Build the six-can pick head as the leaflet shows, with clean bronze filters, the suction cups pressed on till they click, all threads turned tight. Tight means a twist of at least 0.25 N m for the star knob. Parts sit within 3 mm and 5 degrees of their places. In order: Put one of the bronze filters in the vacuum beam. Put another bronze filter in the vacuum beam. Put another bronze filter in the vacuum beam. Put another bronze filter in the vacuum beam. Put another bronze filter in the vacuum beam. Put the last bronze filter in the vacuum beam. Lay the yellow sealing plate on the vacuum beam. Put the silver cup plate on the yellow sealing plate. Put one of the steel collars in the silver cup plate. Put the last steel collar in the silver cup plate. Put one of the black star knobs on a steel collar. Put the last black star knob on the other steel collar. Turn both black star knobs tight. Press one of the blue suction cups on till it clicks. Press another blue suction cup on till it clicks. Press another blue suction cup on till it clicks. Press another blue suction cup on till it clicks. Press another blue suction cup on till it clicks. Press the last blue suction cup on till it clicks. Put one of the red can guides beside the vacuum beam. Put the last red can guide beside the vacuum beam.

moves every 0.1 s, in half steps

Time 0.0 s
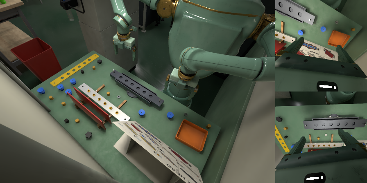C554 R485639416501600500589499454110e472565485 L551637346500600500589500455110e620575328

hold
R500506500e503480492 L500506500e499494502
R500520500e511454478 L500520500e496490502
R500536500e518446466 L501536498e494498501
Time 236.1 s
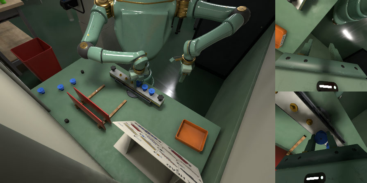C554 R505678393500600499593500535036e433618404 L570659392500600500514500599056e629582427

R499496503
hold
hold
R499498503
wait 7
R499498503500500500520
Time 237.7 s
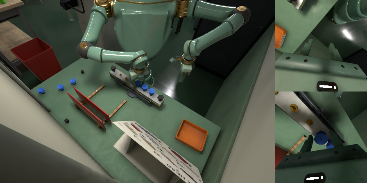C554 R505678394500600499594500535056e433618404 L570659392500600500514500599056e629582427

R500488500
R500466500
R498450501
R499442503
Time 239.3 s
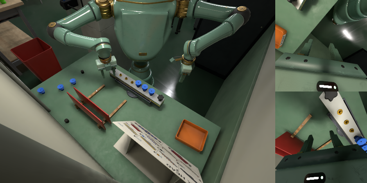C554 R456664400500600499593500536056e389606431 L570659392500600500514500599056e629582427

R394500520
R392500521
R395500522
R393500523
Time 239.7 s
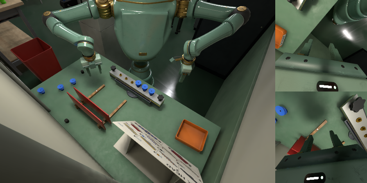C554 R433664404501600500593499536056e378601451 L570659392500600500514500599056e629582427

R391500524
R394498524
R397498525
R397500525
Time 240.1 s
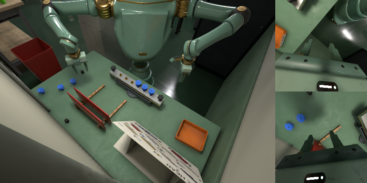C554 R411664409501600500593500536056e374594471 L570659392500600500514500599056e629582427

R398500524
R403500524
R421504520
R443512512
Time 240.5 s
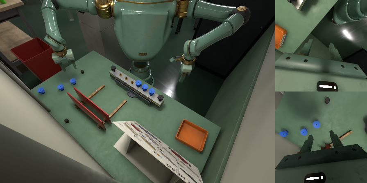C554 R391665414501600500593499536056e374589482 L570659392500600500514500599056e629582427

R467530507
R486552504
R498568501
R500580500
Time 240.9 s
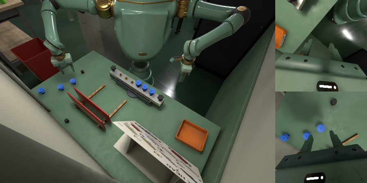C554 R387675415500600500593500536056e374590480 L570659392500600500514500599056e629582427

R500574500
R500556500
R501532502
hold
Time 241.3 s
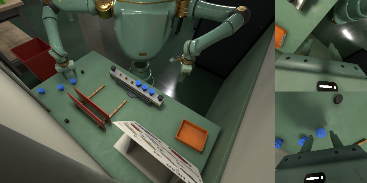C554 R387687415500600500593500536056e374594475 L570659392500600500514500599056e629582427

hold
R500498500500498500500
hold
R501502497
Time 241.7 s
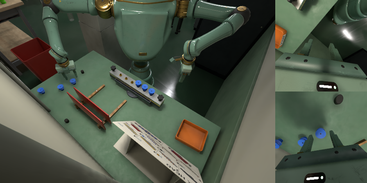C554 R387687415500600500593500537056e374594475 L570659392500600500514500599056e629582427

R500516493
R499530491501500502500
R499540491
R500540496
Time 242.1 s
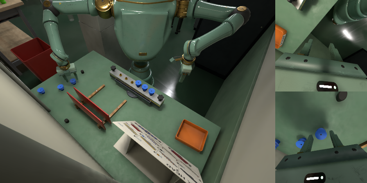C554 R387693413500600501593500537056e374596471 L570659392500600500514500599056e629582427

R499536498498500501500
R500526500
hold
R501502502
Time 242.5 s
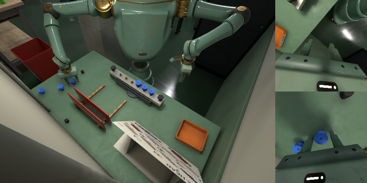C554 R387699413499600500593500537056e374599469 L570659392500600500514500599056e629582427

hold
hold
R500500500500500500460
R500500500500500500460
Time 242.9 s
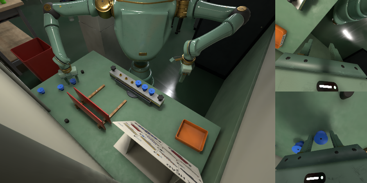C554 R387699413499600500593500537048e374599469 L570659392500600500514500599056e629582427

R500500500500500500460
R500498500500500500490
R503496501500500500490
R509488499500500500490
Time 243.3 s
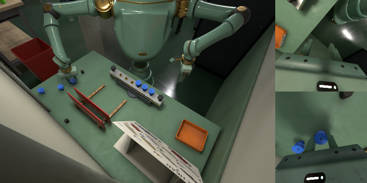C554 R387698413499600500593500537036e374599469 L570659392500600500514500599056e629582427

R521478500
R546470496
R571468496
R591468494
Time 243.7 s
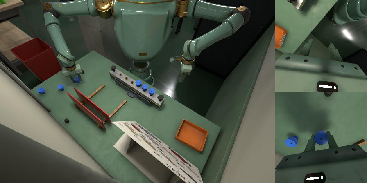C554 R398692412499600500593501537036e374598469 L570659392500600500514500599056e629582427

R604468493
R608468491
R608470491
R608470491e514522441
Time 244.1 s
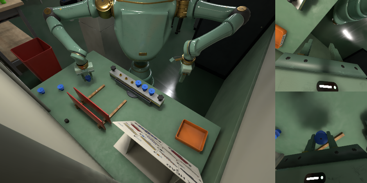C554 R421686410499600500593501537036e375602461 L570659392500600500514500599056e629582427

R608472491e520520431
R605472490e526520425
R602472489499502498500e535518420
R584476489e531516434
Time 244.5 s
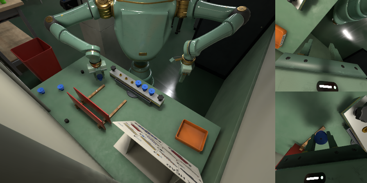C554 R442680408499600500593501536036e381606446 L570659392500600500514500599056e629582427

R567482491
R557484495
R557484495
R575480494
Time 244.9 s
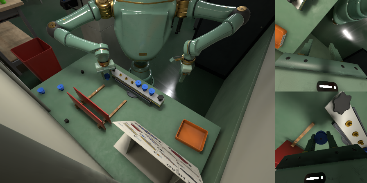C554 R455676407499600500593501536036e387608435 L570659392500600500514500599056e629582427

R588476493
R589474497
R577478502
R562482503
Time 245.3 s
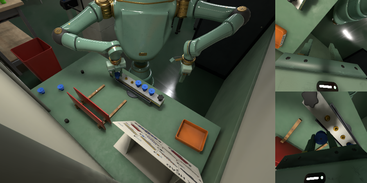C554 R472672406499600500593501536036e400609420 L570659392500600500514500599056e629582427

R550486503
R553488504
R558492504
R544504504
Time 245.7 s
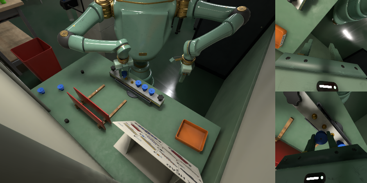C554 R483670407499600500593501536036e410608412 L570659392500600500514500599056e629582427

R524512505
R508510502
hold
hold
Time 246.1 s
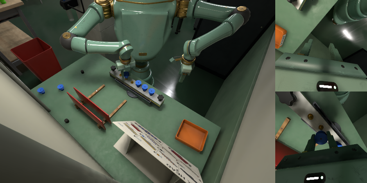C554 R485671407500600500593500536036e413609410 L570659392500600500514500599056e629582427

hold
R499500503
R497504506
R498506508
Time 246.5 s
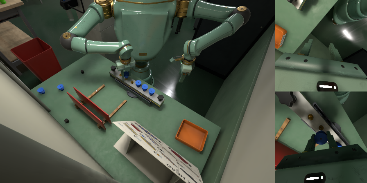C554 R485672408500600500593500536036e413609410 L570659392500600500514500599056e629582427

R499508510
R499508510
R499508510
R498508508
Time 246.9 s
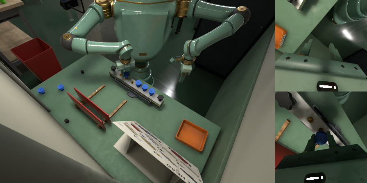C554 R485674409500600500593500536036e412611411 L570659392500600500514500599056e629582427

R499508505
R499508503
R499510503
R501510502
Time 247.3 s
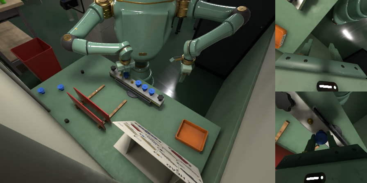C554 R484676410500600500593500536036e412612411 L570659392500600500514500599056e629582427

R500510500
R500510500
R498512501
R498512501
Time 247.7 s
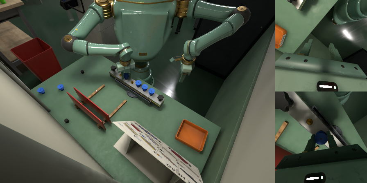C554 R484678410500600500593500536036e412613412 L570659392500600500514500599056e629582427

R498514501
R498518501
R498522501
R500500500
hold
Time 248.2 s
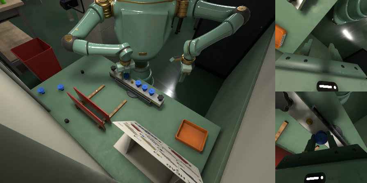C554 R484678410500600500593501536036e412613412 L570659393500600500514500599056e629583427

hold
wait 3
R501498502
R501496502
hold
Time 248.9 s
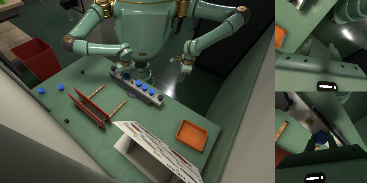C554 R484678410500600500593501536036e413613412 L570659392500600500514500599056e629582427

hold
R501498502
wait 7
R501498502500500500520
hold
hold
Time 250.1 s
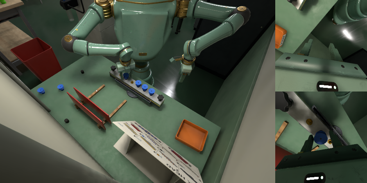C554 R485678410499600500593501536056e413613411 L570659392500600500514500599056e629582427

hold
hold
R498488501
R498468501
R497446499
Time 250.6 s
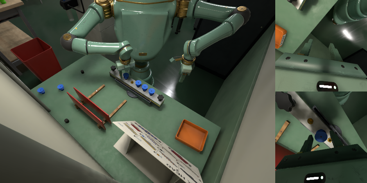C554 R484673410500600500593501536056e412611411 L570659392500600500514500599056e629582427

R495432499
R481434495
R462446490
R436466482
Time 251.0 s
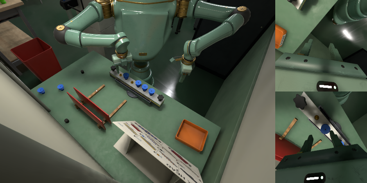C554 R479661408500600499593501536056e408601412 L570659392500600500514500599056e629582427

R413482474
R399494473
R394498476
R393500483
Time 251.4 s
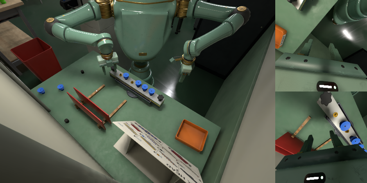C554 R458660402500600500593500536056e392600427 L570659392500600500514500599056e629582427

R391500487501500502500
R391500491
R390500494
R392500498
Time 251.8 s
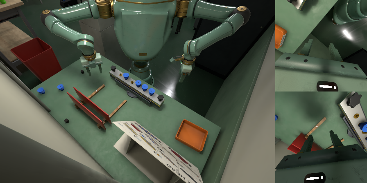C554 R435660401500600500593500536056e380599445 L570659392500600500514500599056e629582427

R391500499500500500500
R391500499
R391500499
R392498500
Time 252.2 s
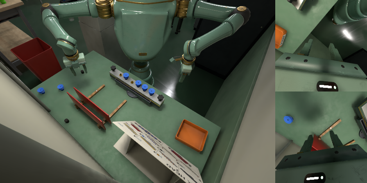C554 R415660400501600500593499537056e375597461 L570659392500600500514500599056e629582427

R392498500
R393502499
R392508498
R393518499
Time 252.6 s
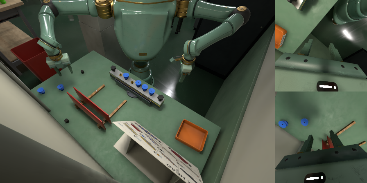C554 R389661400501600500593499536056e374595469 L570659392500600500514500599056e629582427

R396530500
R408548500
R423564498
R446578499
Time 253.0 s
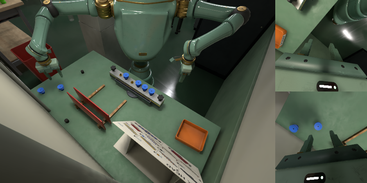C554 R371672400501600500593499536056e374595470 L570659392500600500514500599056e629582427

R467586498
R486576499
R497558499
R503532501
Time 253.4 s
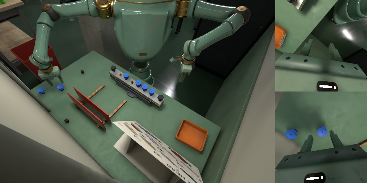C554 R368686399501600500593499536056e375599465 L570659392500600500514500599056e629582427

R503514501
hold
hold
hold
hold
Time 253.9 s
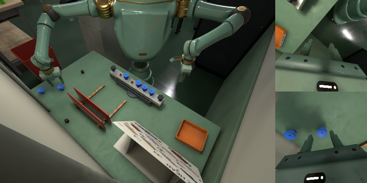C554 R368687400500600500593500536056e375599464 L570659392500600500514500599056e629582427

R504512500
R508528498501500502500
R507540496
R503540498
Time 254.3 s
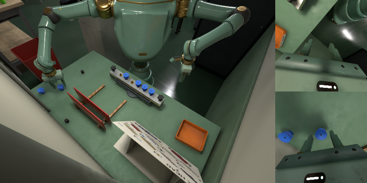C554 R369693399500600501593500536056e375601462 L570659392500600500514500599056e629582427

R500534500
R501526502
R501514502
hold
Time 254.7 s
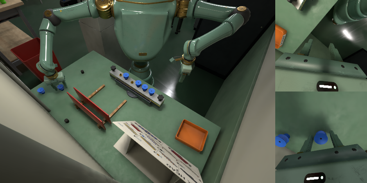C554 R369698399500600500593500536056e376603459 L570659392500600500514500599056e629582427

R500500500
hold
R500500500500500500460
R500498500500500500460
R501498502500500500460
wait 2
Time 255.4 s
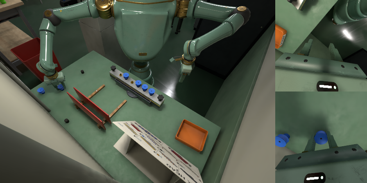C554 R369698399500600500593500536036e376603459 L570659392500600500514500599056e629582427

R500500500500500500490
R500496500500500500490
R500480500500500500490
R500458500
R501432502
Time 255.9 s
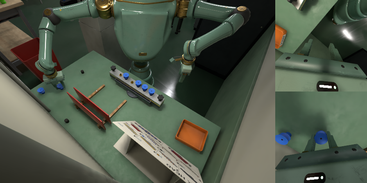C554 R369694399499600500593500536036e376602461 L570659392500600500514500599056e629582427

R505412501
R517402502
R536402502
R561418502
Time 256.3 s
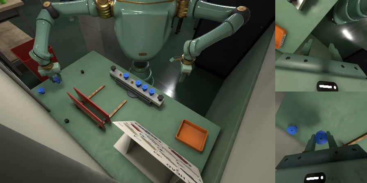C554 R373675399499600500593501536036e374596468 L570659392500600500514500599056e629582427

R581434500
R597454499501500497500
R608470500
R611484500
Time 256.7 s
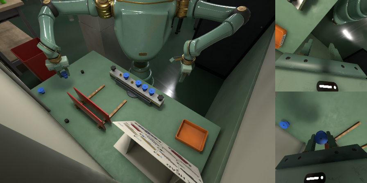C554 R392664399499600500593501536036e374595468 L570659392500600500514500599056e629582427

R613492499
R613496499
R613500499e511510443
R611500500e518508434
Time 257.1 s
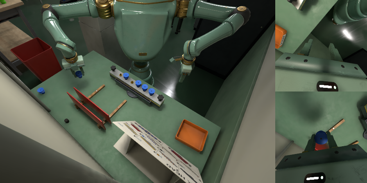C554 R415664399499600500593500536036e376598459 L570659392500600500514500599056e629582427

R613498499e522506427
R612500502e528510424
R611498500e535514420
R611500500e545514414
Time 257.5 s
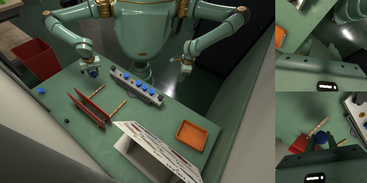C554 R435663399499600500593501536036e381600443 L570659392500600500514500599056e629582427

R613500499
R613498499
R611498500
R611498500
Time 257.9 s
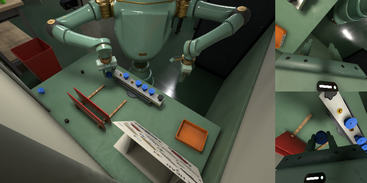C554 R462663399499600500593500536036e394602424 L570659392500600500514500599056e629582427

R611500500
R611500500
R607504501
R592514500
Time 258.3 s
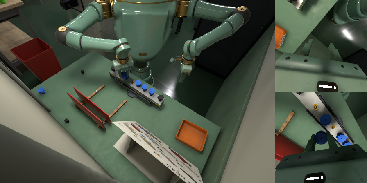C554 R485664399499600501593500536036e413602409 L570659392500600500514500599056e629582427

R572526500
R541534499
R518534499
R504522500
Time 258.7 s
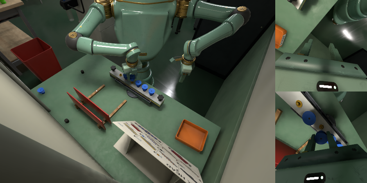C554 R495670399500600501593500536036e423606405 L570659392500600500514500599056e629582427

hold
hold
hold
R499502503
R499504505
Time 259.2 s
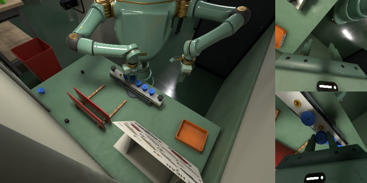C554 R495671399500600501593500536036e423607405 L570659392500600500514500599056e629582427

R498506508
R498508508
R498508508
R499508510
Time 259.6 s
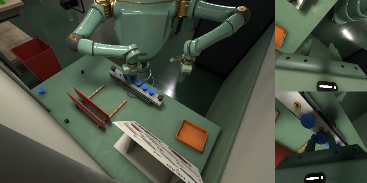C554 R495673400500600501593500536036e423608405 L570659392500600500514500599056e629582427

R498508508
R499510505
R499510503e500514504
R499510503
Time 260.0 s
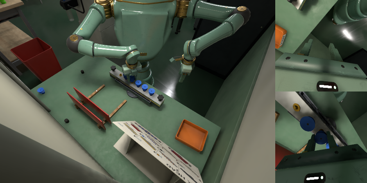C554 R495675402500600501593500536036e423610406 L570659392500600500514500599056e629582427

R501510502
R500510500
R500510500
R498512501
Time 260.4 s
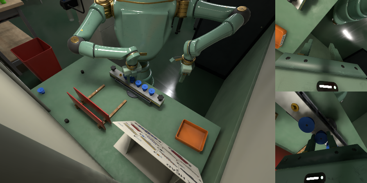C554 R495677402500600501593500536036e423612406 L570659392500600500514500599056e629582427

R499512503
R498516501
R498520501
R498524501
